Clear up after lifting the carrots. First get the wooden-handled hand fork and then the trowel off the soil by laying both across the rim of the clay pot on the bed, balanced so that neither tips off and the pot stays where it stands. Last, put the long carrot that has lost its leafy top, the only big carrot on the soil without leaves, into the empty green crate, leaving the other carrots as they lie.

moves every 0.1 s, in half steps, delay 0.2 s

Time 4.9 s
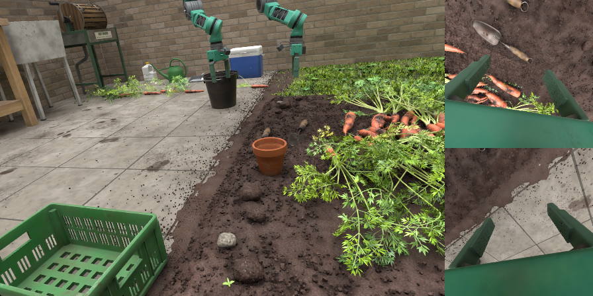C523 R492565632502600499438500422104e463477720 L583570623492600494515507599104e567480715

hold
B503500500
B510499499
B520497498
B530495498
B540494497
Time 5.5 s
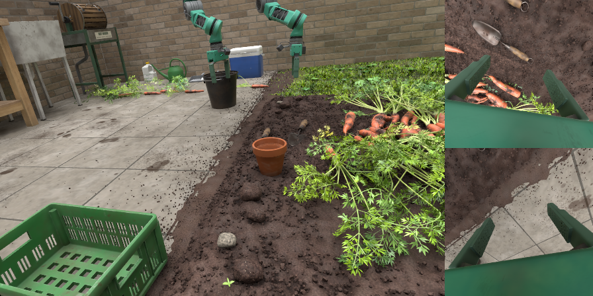C523 R491566630502600499437501422104e462477716 L582571621492600495515506599104e566480711

B549493496
B556492496
B562491496
B566490495
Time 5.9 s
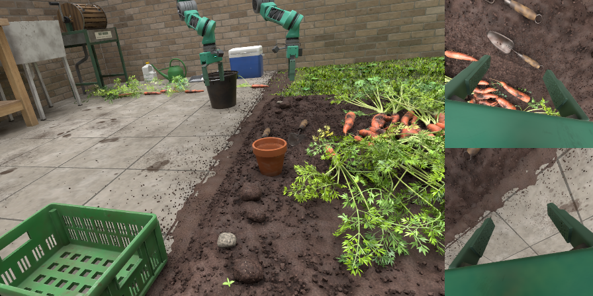C523 R481565611502600498437500423104e453477699 L572570601492600494516507599104e557480693

B569489494
B569489495
B570490495
B567490495
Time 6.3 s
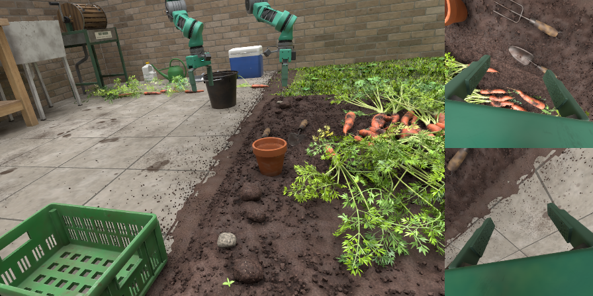C523 R466565585502600498435500424104e440477674 L557570574492600495517507598104e544480666

B564491495
B559491495
B552492496
B544493497
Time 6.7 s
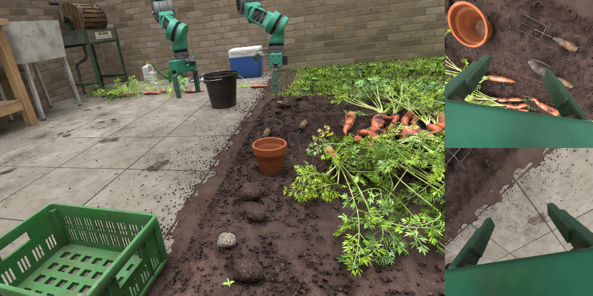C523 R452565560502600498434500425104e428477650 L543570548492600495519507598104e531480641

B536495497
B527496498
B516498499
hold
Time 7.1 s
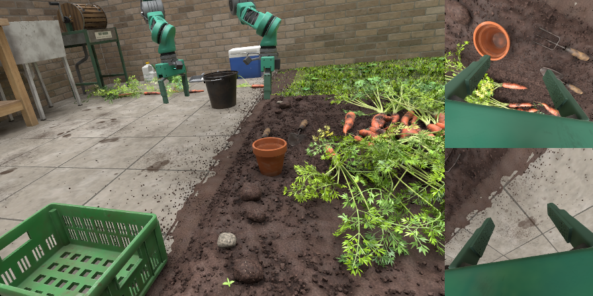C523 R444565546502600498434500425104e420477636 L535570533492600495520507598104e524480626

hold
R502502512 L506502511500498500460 B500500500
R486500514500506500500 L501500518500492502460
R464498517500512500500 L494500527501484504460
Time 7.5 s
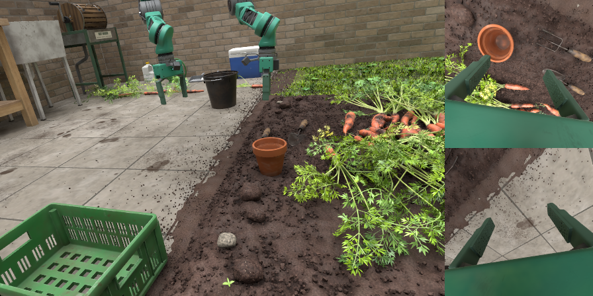C523 R444566547502600499434501425104e419477635 L535571533492600495519506598104e523480625

R444498532500518500500 L491502548503474506500
R435502552500522500500 L494506572503466506500
R428502561500524500500 L495506579503462506460
R426500559500526500500 L495506577501462508464
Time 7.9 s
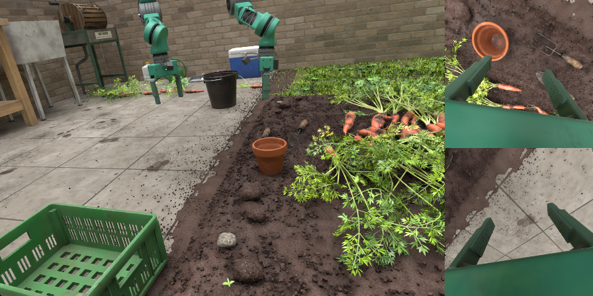C523 R434565551502600498426500433104e416480643 L534571540490599494503506600092e521479633

R423500553500526502500 L493508568501462508500
R424500551500526502500 L495512563501462508500
R425500553500526500500 L497516565501462508500
R423500557500526500500 L497518567499462508500
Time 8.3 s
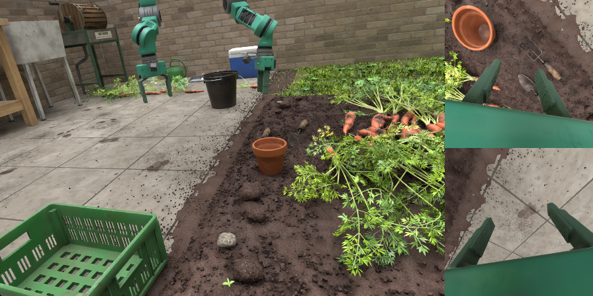C523 R420565562502600498416500446104e413481656 L532572554486599492477505597056e517476645

R423500557500526500500 L497524567499464506500
R423502557502526502500 L499528563499464506500
R425500553502526502500 L501534561499462506500
R425500553500526502500 L502538556497462507500
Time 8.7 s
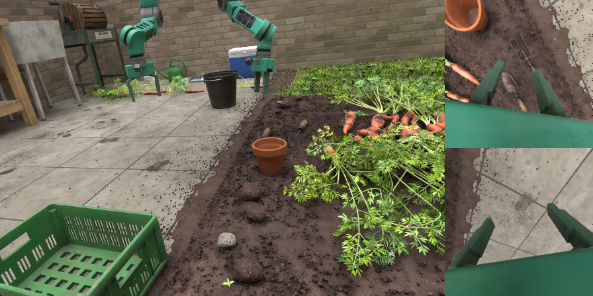C523 R405565574502600498407501462104e413482667 L532577568484598488454503589056e511473654

R425500555500526500500 L504544558497462507500
R423502557500526500500 L506550560497462507500
R423500555500526502500 L506556560497462507500
R423498553500524502500 L508560555495462505500
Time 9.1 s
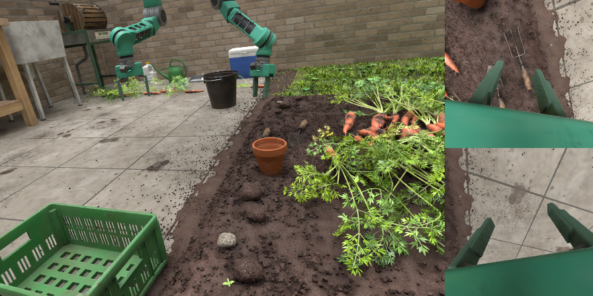C523 R390565585502600498402501479104e416481674 L533585579483597482432502573056e502470657

R425500555500524502500 L512566553495462505500
R425500553500526502500 L514572555495462505500
R431502552502524502500 L516578554497462505500
R436500545502522500500 L517580550496464503500
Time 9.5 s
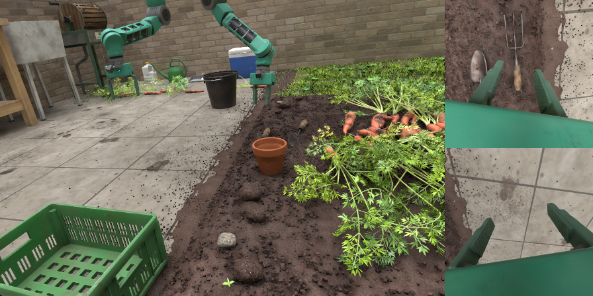C523 R376565595500600497400500496104e420480677 L535598590484595474416501554056e492471648

R452500533500516500500 L516572540496472503500
R467500523500512502500 L514556530498480500500
R484500514 L511532519500488500500
R493500507 L507514509
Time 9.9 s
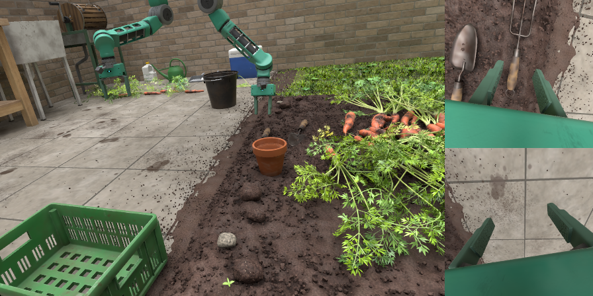C523 R365565603500600497400500508104e423480676 L537611598488594468407500536056e491475630

R498500502
R498500498500500500500
hold
R502504500 L500504500
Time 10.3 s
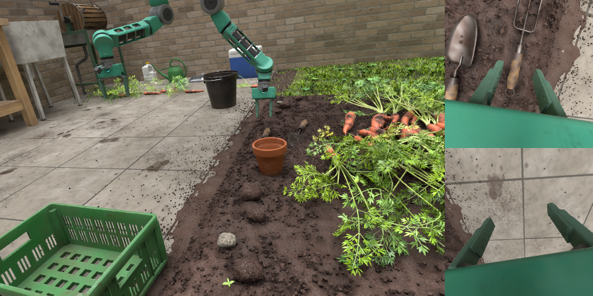C523 R364565604500600498400500509104e423480676 L538613599489594468406500533056e492476629

R502516502e500518502 L500516500e498516498
R502530502e500534500 L500530500e498532498
R500536500e500542500 L500536500e496540499
R498526498e500530500 L500528500e498530498
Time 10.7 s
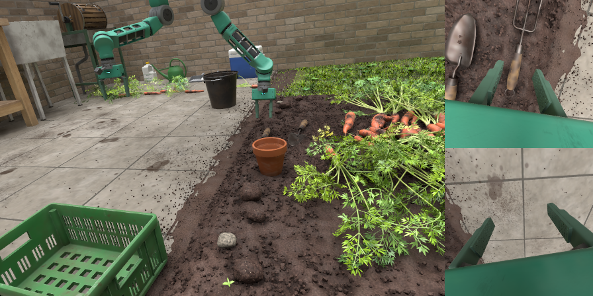C523 R365568604500600498400500509104e423483676 L538616599489594468406500533056e492479629

hold
hold
hold
hold
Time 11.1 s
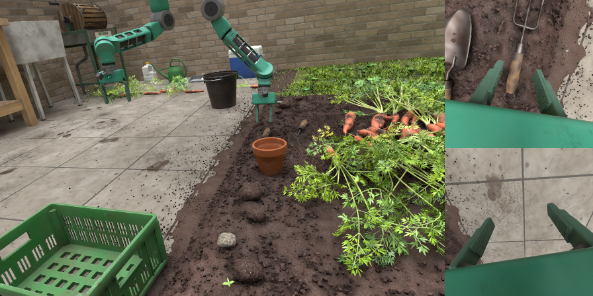C523 R364571604500600498400500509104e423486676 L538620599489594468406500533056e492482629

hold
L496526486
L494552475500498500500
L494572471498498500500
L497572476
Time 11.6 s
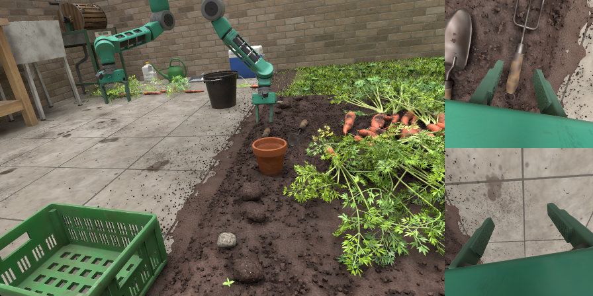C523 R364571604500600498400500509104e423486676 L537623597489594468406500533056e497484631

L497564482
L497550490
L497530496
hold
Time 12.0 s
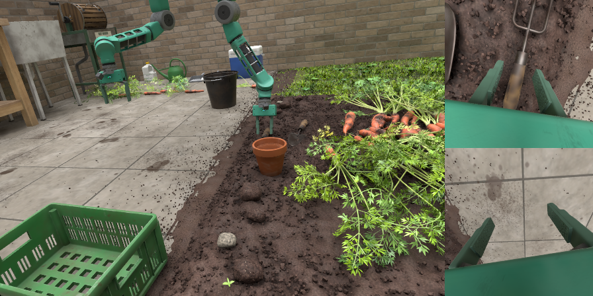C523 R364571604500600498400500509104e423486676 L537636593489594467405500532056e514489627

hold
L498500502
hold
hold
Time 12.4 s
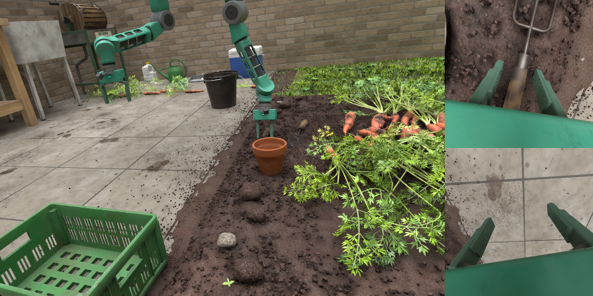C523 R364571604500600498400500509104e423486676 L536639593489594467405500532056e517489626

L502500500500500500460
L500500500500500500460
L498500500500500500460
L498500500500500500460
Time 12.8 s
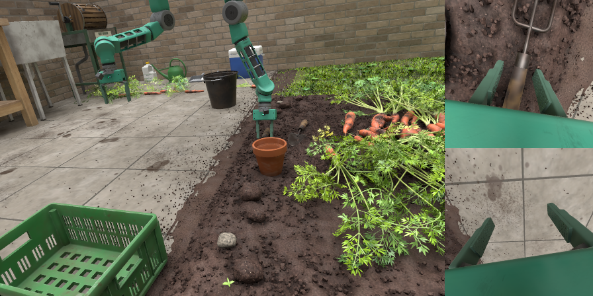C523 R364572604500600498400500509104e423486676 L537639593489594467405500532056e517489626

L500500500500500500460
L502500500500500500461
hold
hold
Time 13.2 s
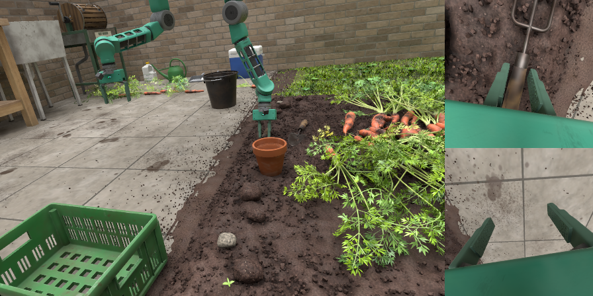C523 R364571604500600498400500509104e423486676 L536639593489594467405500532026e517489626

hold
hold
L502484498
L502458498
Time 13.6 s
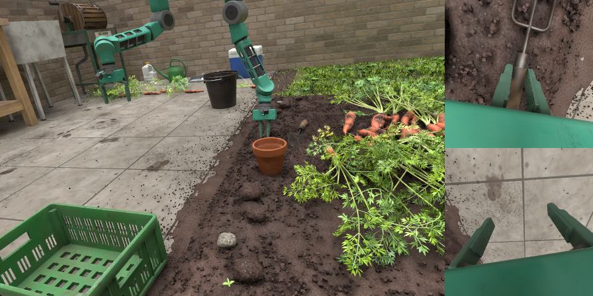C523 R364571604500600498400500509104e423486676 L536639593489594467405500532024e517489626

L497428494
L492402487500502500500
L494390473500506500500
L498388458500508500500
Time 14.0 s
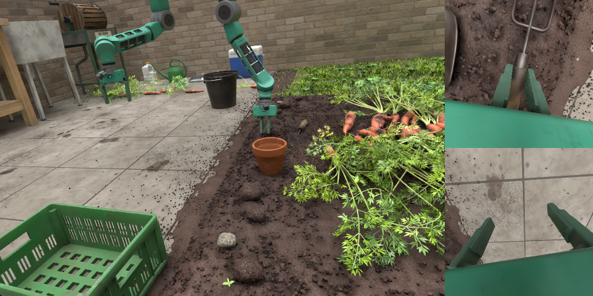C523 R364572604500600498400500509104e423486676 L537629592489594468405500533024e502485635

L501392447500510500500
L498396442498510500500
L494408430498512500500
L490430413498516502500
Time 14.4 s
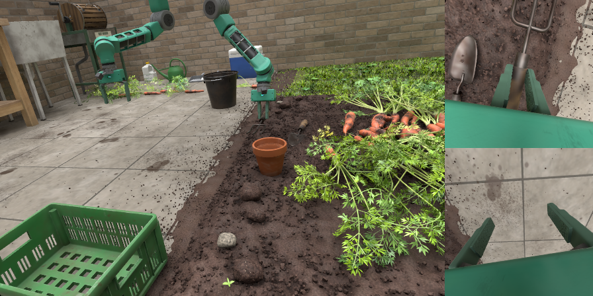C523 R364572604500600498400500509104e423486676 L536608585488594469407500538024e497478650

L489456396500520502500
L494478384500520500500
L493492380500520500500
L491498380500522500500
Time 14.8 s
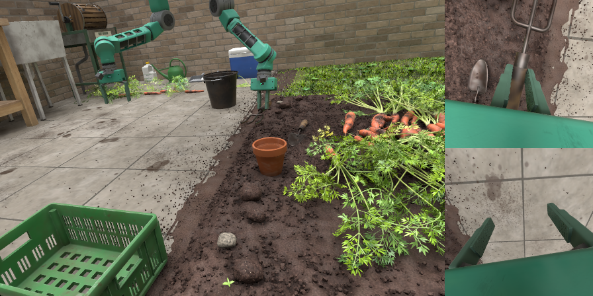C523 R364571604500600498400500509104e423486676 L534596568484594471412500548024e509480651

L487498383500522500500
L490498384500522500500
L492498384500522500500
L494498384500522500500
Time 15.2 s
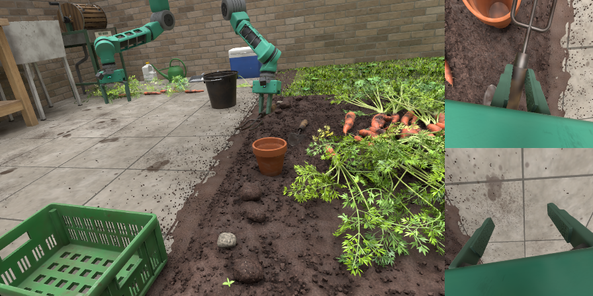C523 R364571604500600498400500509104e423486676 L532596545480594474420500560024e519486635

L494506388500522500500
L496516398502520500500
L496530426502514500500
L498542456500508498500
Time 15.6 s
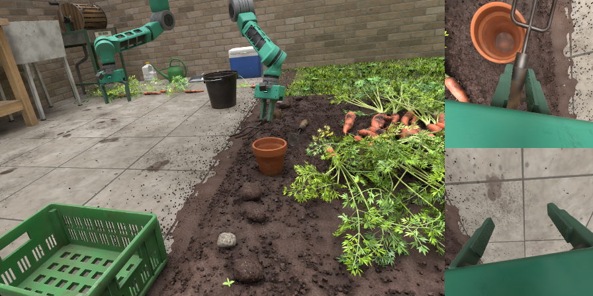C523 R364571604500600498400500509104e423486676 L530597523477595477430500571024e526487612

L500540486
L500524502
hold
hold
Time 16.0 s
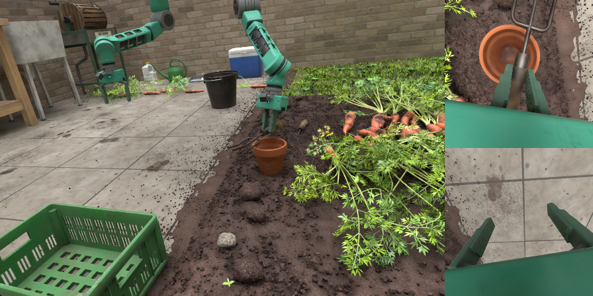C523 R364571603500600498400500509104e423486676 L530604514476595479434500575024e529485600

hold
hold
hold
L502502502
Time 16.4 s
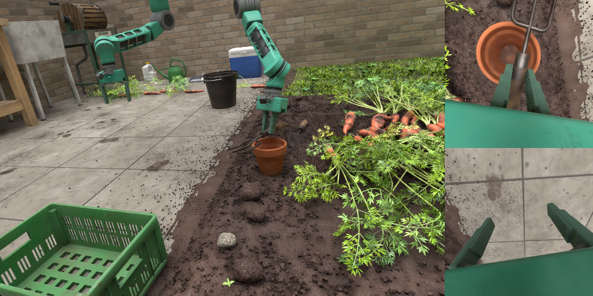C523 R364572604500600498400500509104e423486676 L530604515476595479433500575024e529485600

L503506504
L503508504
L503508504
L503508504
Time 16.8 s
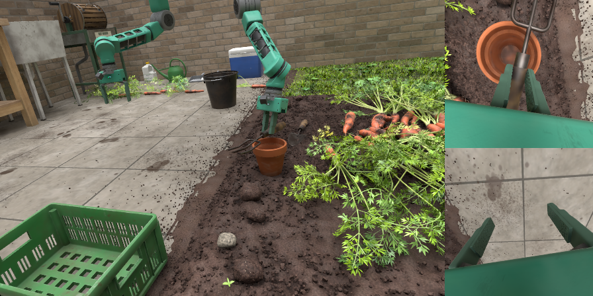C523 R364572604500600498400500509104e423486676 L530605515476595479433500575024e529485600

L503510506
L503510504
L502512502
L502512500
